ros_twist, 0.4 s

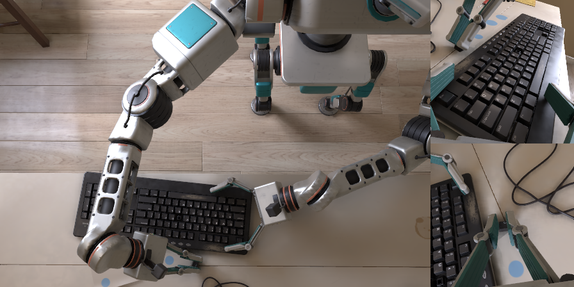R 813 -430 25, 16 69 -71, 98 -22 0, 14. L 702 -367 23, 24 -90 -37, -97 -25 0, 141. Camera 749 -370 1047, -24 -1 -97, -1 100 -1

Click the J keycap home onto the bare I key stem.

right_twist: {linear: {x: -0.079, y: -0.031, z: 0.072}, angular: {x: 0.00, y: 0.02, z: 0.11}}
right_gripper: {position: 0.010}
left_twist: {linear: {x: -0.001, y: -0.001, z: 0.000}, angular: {x: 0.00, y: 0.00, z: 0.00}}
left_gripper: {position: 0.139}
